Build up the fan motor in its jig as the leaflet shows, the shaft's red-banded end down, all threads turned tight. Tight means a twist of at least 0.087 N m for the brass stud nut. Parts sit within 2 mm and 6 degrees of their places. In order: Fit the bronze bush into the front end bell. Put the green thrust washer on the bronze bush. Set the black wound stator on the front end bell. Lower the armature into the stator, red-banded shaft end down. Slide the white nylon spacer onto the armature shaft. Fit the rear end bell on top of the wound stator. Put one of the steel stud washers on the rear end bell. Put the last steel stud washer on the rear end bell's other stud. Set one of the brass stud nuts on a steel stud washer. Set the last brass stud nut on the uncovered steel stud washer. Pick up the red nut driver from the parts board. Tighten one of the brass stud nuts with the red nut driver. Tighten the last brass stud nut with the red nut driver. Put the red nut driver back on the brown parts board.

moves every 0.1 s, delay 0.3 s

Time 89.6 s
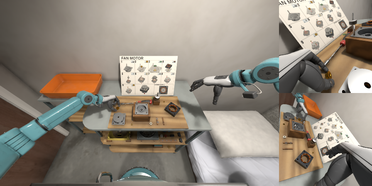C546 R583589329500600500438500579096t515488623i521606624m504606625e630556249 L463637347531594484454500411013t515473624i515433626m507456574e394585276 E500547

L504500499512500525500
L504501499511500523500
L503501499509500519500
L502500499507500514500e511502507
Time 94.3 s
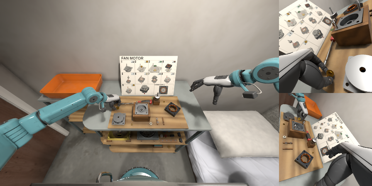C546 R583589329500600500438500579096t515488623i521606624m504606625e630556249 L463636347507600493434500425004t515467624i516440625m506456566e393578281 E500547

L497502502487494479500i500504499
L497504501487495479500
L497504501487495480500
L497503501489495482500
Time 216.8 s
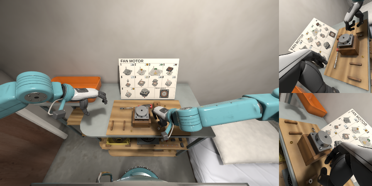C546 R526620310499600500463500593004t517533606i518561607m507543574e608553286 L450593319500600500433500426075t515498624i524408626m506408625e371556265 E500547

R506517498500527500500e479519506
R504517499500520499500e482515505
R502516499500512499500e488512502
R500511500500506500500
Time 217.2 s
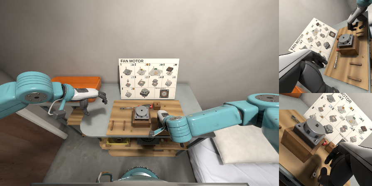C546 R529626309499600500507500600004t517533606i518561607m507543574e601563289 L450593319500600500433500426075t515498624i524408626m506408625e371556265 E500547

R500505500
hold
R500500500
hold
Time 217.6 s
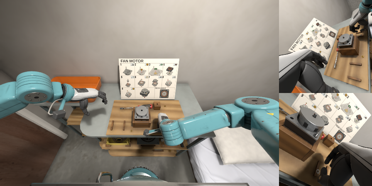C546 R530632309499600500524500597004t517533606i518561607m507543574e596568290 L450593319500600500433500426075t515498624i524408626m506408625e371556265 E500547

R501504500
R501512500
R501517500
R501517500
R500513500
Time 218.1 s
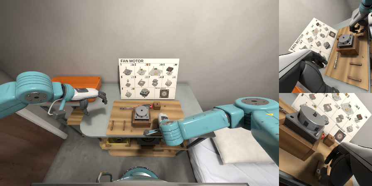C546 R530633309499600500523500597004t517533606i518561607m507543574e596568290 L450593319500600500433500426075t515498624i524408626m506408625e371556265 E500547

R500510500
R500507499
hold
R500501500
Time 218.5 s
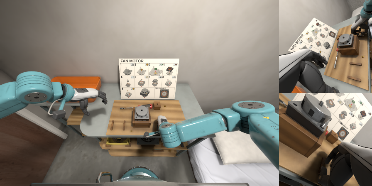C546 R530639309500600500523500597004t517533606i518561607m507543574e595571288 L450593319500600500433500426075t515498624i524408626m506408625e371556265 E500547

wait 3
R500501500
hold
R500501500
R500501500500501499500i500500501
hold
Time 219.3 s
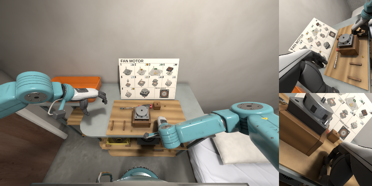C546 R530641309499600500523500597004t517533606i518561607m507543574e595573288 L450593319500600500433500426075t515498624i524408626m506408625e371556265 E500547

R500501500500500500500
hold
Ri499501501
Rt500503500i500498501
Rt500505500i500496500
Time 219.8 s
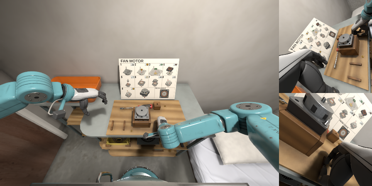C546 R530641309500600500524500597004t517533606i518560607m507543574e595573288 L450593319500600500433500426075t515498624i524408626m506408625e371556265 E500547

Ri500495500
Ri500495500
R500501499t500498499i500499499
Rt501501498i501497498m500500498
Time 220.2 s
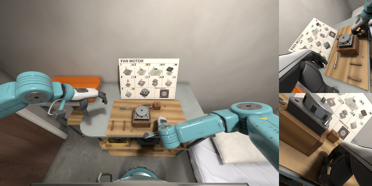C546 R530641309500600500524500597000t517536606i518558608m507543574e595573288 L450593319500600500433500426075t515498624i524408626m506408625e371556265 E500547

Rm500500497
Rt501503498m500500497
Rm500500497
Rm500500497
